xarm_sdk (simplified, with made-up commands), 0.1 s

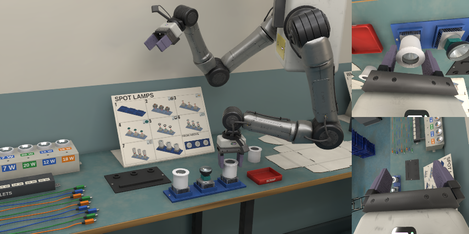R 555 7 493, 63 50 -60, 56 -82 -10, 94. L 256 152 90, 0 0 -100, 97 25 0, 58. Base. Camera 323 1626 746, 9 -95 -31, -100 -10 1
right.set_servo_cartesian([554.8, 7.4, 492.8, -170.7, -52.5, 26.7])
right.set_gripper_position(850)
left.set_servo_cartesian([255.9, 152.2, 90.4, -179.8, 0.0, 104.8])
left.set_gripper_position(527)
base.move(0.0, 0.0, 0.0)

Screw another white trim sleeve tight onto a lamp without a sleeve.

right.set_servo_cartesian([554.7, 7.4, 492.8, -170.7, -52.5, 26.7])
left.set_servo_cartesian([256.1, 152.3, 90.3, -179.8, 0.0, 83.8])
left.set_gripper_position(482)
